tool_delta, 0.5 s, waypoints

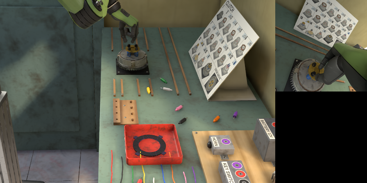R -15 688 1522, 2 100 -3, 97 -3 -25, 6, tips 15 31 124, 16 61 126, 6 43 70, -10 40 63. Base. Camera 814, 2 53 85, 100 -3 0

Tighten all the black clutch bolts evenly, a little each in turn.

R467510499494493484501t500501500i500501500m500500504r500500502 B500500500
